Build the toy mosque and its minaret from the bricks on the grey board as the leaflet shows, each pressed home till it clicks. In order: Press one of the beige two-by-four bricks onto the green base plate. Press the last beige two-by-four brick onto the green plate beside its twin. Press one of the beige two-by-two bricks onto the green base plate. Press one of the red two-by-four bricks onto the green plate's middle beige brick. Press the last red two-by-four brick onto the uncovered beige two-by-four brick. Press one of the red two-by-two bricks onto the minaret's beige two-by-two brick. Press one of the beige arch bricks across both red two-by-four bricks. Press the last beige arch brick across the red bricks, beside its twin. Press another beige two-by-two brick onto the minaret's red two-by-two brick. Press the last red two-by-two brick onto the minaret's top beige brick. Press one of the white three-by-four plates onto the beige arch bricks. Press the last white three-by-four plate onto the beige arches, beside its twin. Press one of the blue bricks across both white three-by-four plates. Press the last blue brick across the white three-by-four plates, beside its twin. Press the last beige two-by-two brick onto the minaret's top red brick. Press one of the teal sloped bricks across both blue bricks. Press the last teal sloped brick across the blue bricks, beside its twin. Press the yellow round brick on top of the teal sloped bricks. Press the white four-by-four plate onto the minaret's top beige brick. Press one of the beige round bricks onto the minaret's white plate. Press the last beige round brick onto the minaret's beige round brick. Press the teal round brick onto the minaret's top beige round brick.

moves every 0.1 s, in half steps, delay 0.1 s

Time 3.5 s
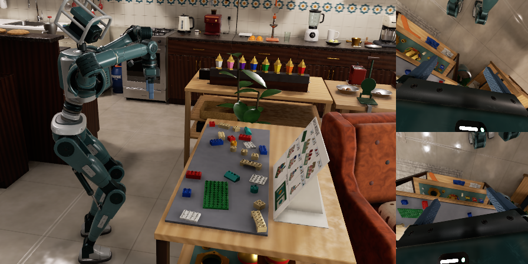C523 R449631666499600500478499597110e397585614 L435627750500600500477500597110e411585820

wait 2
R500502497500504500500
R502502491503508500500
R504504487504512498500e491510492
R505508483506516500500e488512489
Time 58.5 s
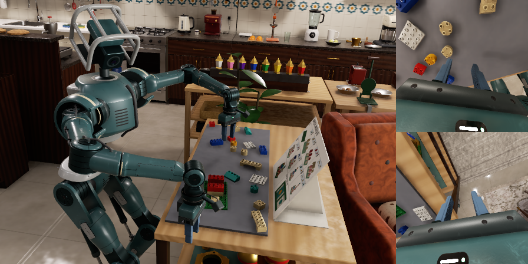C523 R502684481500600500466500406043e428617479 L544679660500600500427500432046e493617712

L524514607500530500500
L524516604503530500500
L524520601503528500500
L521524593500526500500
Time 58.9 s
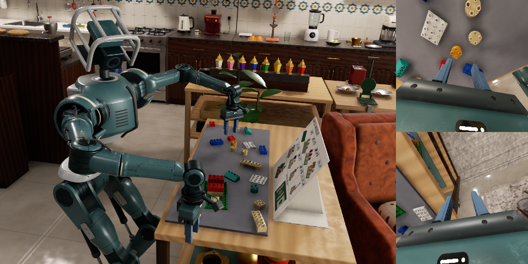C523 R502684481500600500466500406043e428617479 L550682683500600500414500449046e485618719

L516528572500520500500
L512528546500514500500
L505518521
hold
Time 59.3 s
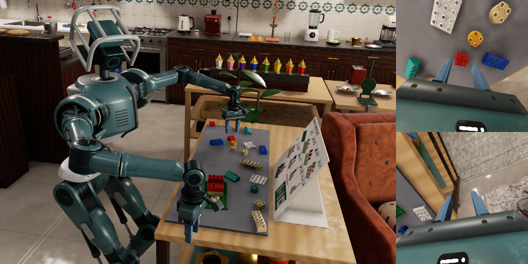C523 R502684481500600500466500406043e428617479 L553688696499600500408499461046e483620721

L500500500
hold
L500504500
L499522499
L496540499
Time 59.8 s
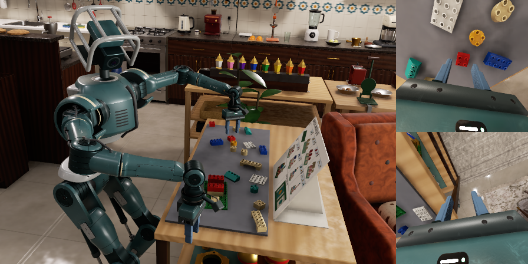C523 R502684481500600500466500406043e428617479 L553689696500600500408500461046e483620721

L497542500500502500500
L500532500
L501516499
L500506500
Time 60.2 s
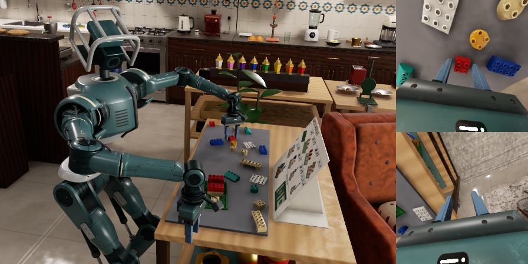C523 R502684481500600500466500406043e428617479 L552697696500600500408500462046e484622721

hold
L500500500500500500473
L500500500
hold
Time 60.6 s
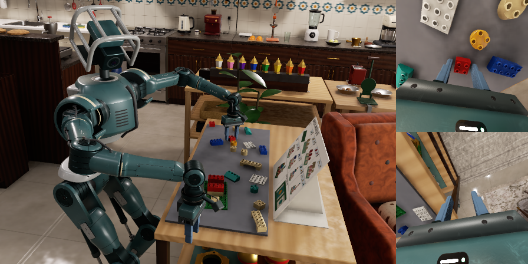C523 R502684481500600500466500406043e428617479 L552697696500600500408500462039e484623721

hold
hold
hold
L499494499
L498470490500496500500
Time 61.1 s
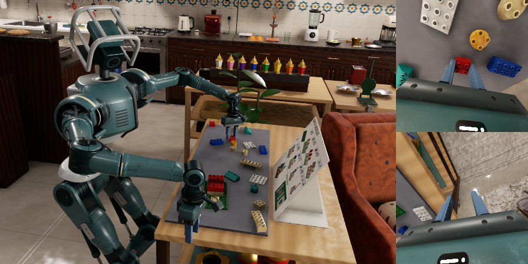C523 R502684481500600500466500406043e428617479 L552697696500600500408500462030e484623721

L498446476501494499500
L491440445500488500500e501478496
L485450419500484500500
L482462402500480500500
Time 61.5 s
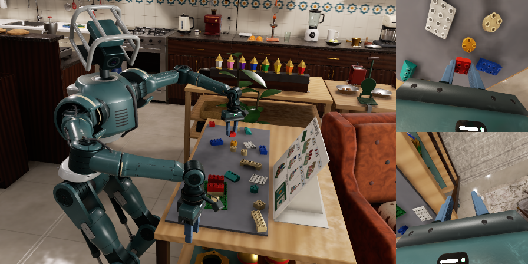C523 R502684481500600500466500406043e428617479 L551687688500600500411500455030e483620721

L480472397500478500500
L479476396499478501500
L480480395499478501500
L480484397500478500500e539488457
